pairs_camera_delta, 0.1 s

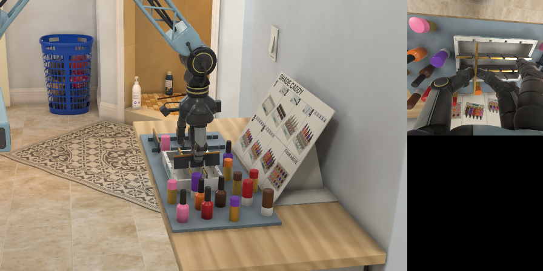R -18 47 1706, -1 90 44, -21 -43 88, 0, tips 0 -12 175, 30 95 176, 0 10 178, -30 95 176. Camera 738, 4 -94 -34

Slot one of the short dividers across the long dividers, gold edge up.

position x=+0 y=+4 z=+0 thumb thumb_x=+0 thumb_y=+10 thumb_z=-4 index index_x=+0 index_y=+0 index_z=+0 middle middle_x=+0 middle_y=-18 middle_z=-8 ring ring_x=+0 ring_y=+0 ring_z=+0
